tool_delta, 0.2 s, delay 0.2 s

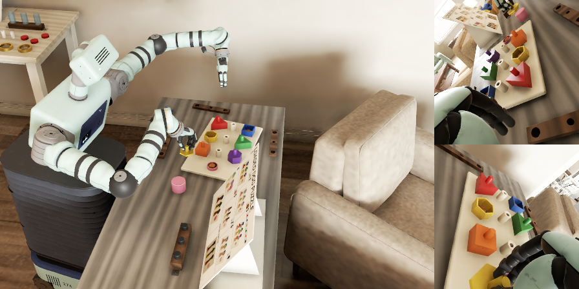R -110 1144 1429, -2 100 1, 81 1 59, 8, tips 13 29 104, 19 49 105, 3 50 105. L 28 1135 1890, 0 100 0, -19 0 98, 32, tips 13 -17 105, 17 -62 105, 4 -62 105. Base. Camera 1260, 0 62 78, 100 -1 0

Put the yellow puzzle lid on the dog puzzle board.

R555604501499499517492t502511497i499493497m500497499 L500500500500500500499t500500500i500500500m500500500 B500500500
